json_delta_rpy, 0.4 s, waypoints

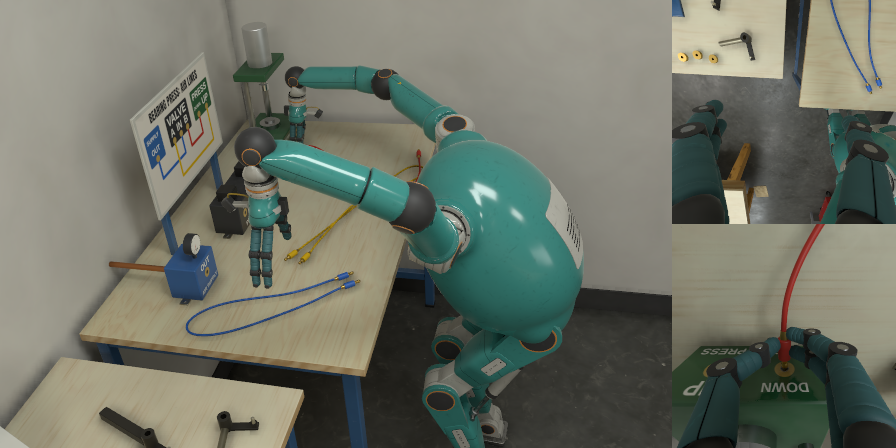R 644 -476 883, 8 0 -100, -5 100 0, 6, tips 0 -12 145, 12 10 146, -12 12 147. L 345 516 1185, 0 0 -100, 0 -100 0, 126, tips 0 75 145, 12 -74 147, -12 -74 147. Base. Camera -124 1518 1989, 26 -78 -56, -96 -26 -10

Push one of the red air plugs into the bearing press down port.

{"right": {"position": {"x": 18.9, "y": 0.0, "z": 0.5}, "rotation": {"roll": -0.1, "pitch": -0.4, "yaw": -1.0}, "grip": 0.00, "thumb": {"thumb_x": 0.0, "thumb_y": 24.6, "thumb_z": -13.7}, "index": {"index_x": 0.0, "index_y": -19.9, "index_z": -9.9}, "middle": {"middle_x": 0.0, "middle_y": -21.2, "middle_z": -9.4}}, "left": {"position": {"x": 0.5, "y": -0.1, "z": -0.1}}, "base": {"forward": 0.3, "left": 0.3, "turn_left": 0.0}}
